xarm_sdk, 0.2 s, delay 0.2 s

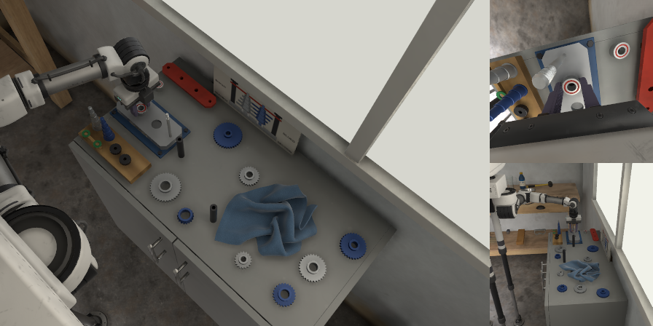R 638 308 49, -1 6 -100, 100 2 -1, 33. Base. Camera 292 -294 1081, 37 25 -90, 67 -73 7
arm.set_servo_cartesian([638.5, 308.2, 48.8, -179.6, -3.5, 90.9])
arm.set_gripper_position(257)
base.move(0.0, 0.0, 0.0)

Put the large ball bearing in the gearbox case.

arm.set_servo_cartesian([638.2, 307.7, 41.1, -179.5, -3.5, 90.9])
arm.set_gripper_position(4)
